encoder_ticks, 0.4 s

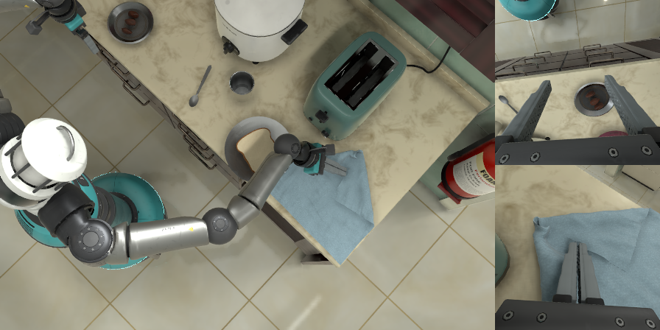R joints 80 40 -86 53 -143 69 77, 621 -457 817, 43 -62 -65, -79 -61 5, 2. L joints 124 65 -96 110 -68 108 -133, 334 266 989, 0 0 -100, 0 100 0, 80. Torso joints 100. Camera 239 -454 2188, 14 14 -98, 72 -69 1
2955,2507,1069,2651,416,2832,2919,2,3459,2792,956,3295,1277,3282,536,80,100

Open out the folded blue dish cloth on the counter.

2963,2505,1070,2656,418,2843,2916,0,3459,2793,956,3295,1277,3282,536,80,100
